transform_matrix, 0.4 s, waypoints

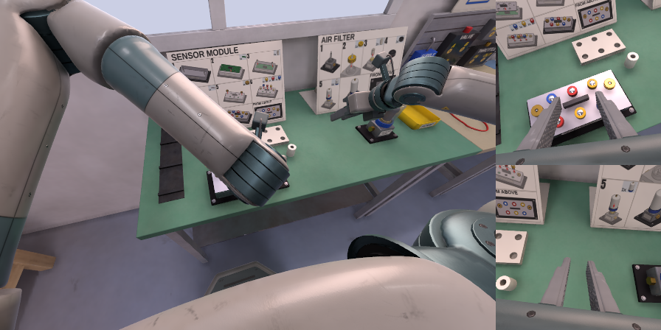R 516 -461 982, 61 -7 -79, -12 -99 -1, 28. L 413 -113 973, 62 -16 -77, -25 -97 0, 60. Camera 125 -24 1373, 57 -16 -80, -28 -96 0
right matrix: 0.787 -0.121 0.605 0.516 -0.100 -0.993 -0.069 -0.461 0.609 -0.007 -0.793 0.982; gripper: 0.028
left matrix: 0.742 -0.251 0.622 0.413 -0.196 -0.968 -0.157 -0.113 0.641 -0.005 -0.767 0.973; gripper: 0.060

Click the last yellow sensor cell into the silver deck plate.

right matrix: 0.787 -0.122 0.605 0.516 -0.100 -0.993 -0.069 -0.461 0.609 -0.006 -0.793 0.982
left matrix: 0.645 -0.562 0.518 0.411 -0.442 -0.827 -0.348 -0.118 0.624 -0.005 -0.782 1.013
